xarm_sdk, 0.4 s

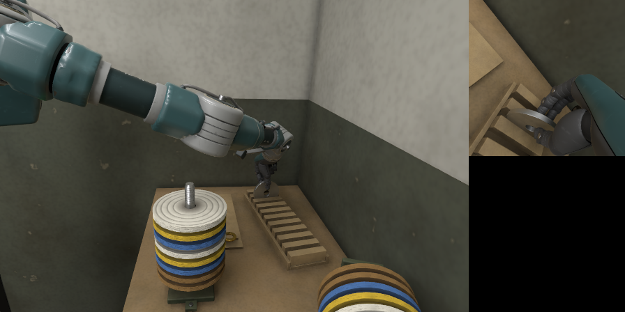R 689 -1 89, 19 -5 -98, 25 97 0, 15, tips 15 32 124, 24 62 125, 6 62 126, -10 40 66, -22 39 60. Base. Camera 135 -718 527, 48 80 -36, 86 -50 4
arm.set_servo_cartesian([688.5, -1.1, 88.9, 179.7, 11.4, 165.5])
arm.set_gripper_position(134)
arm.move_thumb(14.8, 31.9, 124.4)
arm.move_index(23.9, 62.0, 125.4)
arm.move_middle(6.0, 62.1, 125.7)
arm.move_ring(-9.8, 40.0, 65.8)
arm.move_little(-21.7, 38.9, 59.5)
base.move(0.0, 0.0, 0.0)

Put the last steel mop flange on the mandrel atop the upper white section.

arm.set_servo_cartesian([688.6, -1.1, 89.1, 179.7, 11.5, 165.5])
arm.set_gripper_position(3)
arm.move_thumb(14.9, 39.4, 124.5)
arm.move_index(24.0, 54.5, 125.5)
arm.move_middle(6.0, 52.7, 125.8)
arm.move_ring(-9.9, 40.1, 65.2)
arm.move_little(-21.5, 39.0, 59.1)
